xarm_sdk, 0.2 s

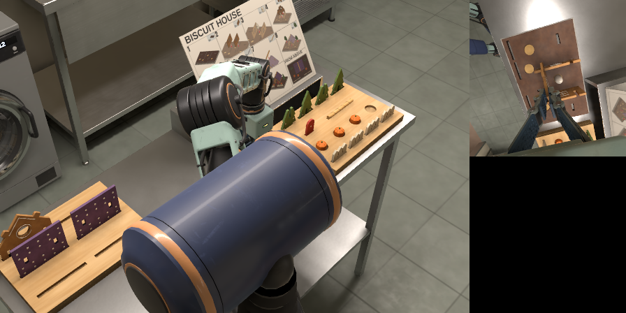R 441 -396 140, 1 -1 -100, 100 -2 1, 7. Base. Camera -280 384 1196, 50 -51 -70, -71 -70 0
arm.set_servo_cartesian([440.7, -395.8, 139.8, 179.3, 0.4, 88.9])
arm.set_gripper_position(43)
base.move(0.0, 0.0, 0.0)

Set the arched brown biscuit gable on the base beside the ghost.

arm.set_gripper_position(105)
base.move(0.0, -0.1, 0.0)
